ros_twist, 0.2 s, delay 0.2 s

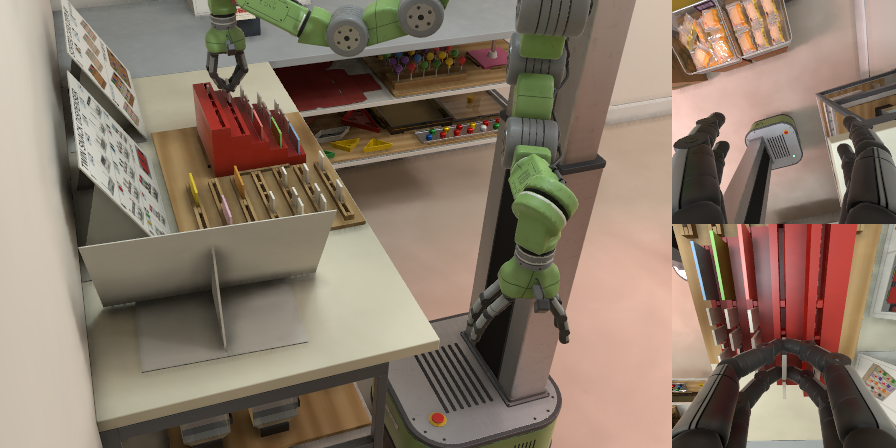R 541 -409 1032, 0 0 -100, 100 1 0, 0, tips 19 -5 146, 18 6 145, -18 8 147, -18 -8 147. L 244 506 971, 0 0 -100, 95 -32 0, 126, tips 18 74 147, 18 -74 147, -18 -74 147, -18 74 147. Base. Camera 840 1282 1872, -26 -76 -60, -95 32 2

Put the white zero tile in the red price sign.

right_twist: {linear: {x: 0.002, y: -0.004, z: -0.050}, angular: {x: 0.00, y: 0.00, z: 0.00}}
right_gripper: {position: 0.000}
right_thumb: {thumb_x: 0.000, thumb_y: 0.000, thumb_z: 0.000}
right_index: {index_x: 0.000, index_y: 0.000, index_z: 0.000}
right_middle: {middle_x: 0.000, middle_y: 0.000, middle_z: 0.000}
right_ring: {ring_x: 0.000, ring_y: 0.000, ring_z: 0.000}
left_twist: {linear: {x: 0.000, y: 0.000, z: 0.000}, angular: {x: 0.00, y: 0.00, z: 0.00}}
left_gripper: {position: 0.126}
left_thumb: {thumb_x: 0.000, thumb_y: 0.000, thumb_z: 0.000}
left_index: {index_x: 0.000, index_y: 0.000, index_z: 0.000}
left_middle: {middle_x: 0.000, middle_y: 0.000, middle_z: 0.000}
left_ring: {ring_x: 0.000, ring_y: 0.000, ring_z: 0.000}
cmd_vel: {linear: {x: 0.000, y: 0.000}, angular: {z: 0.00}}
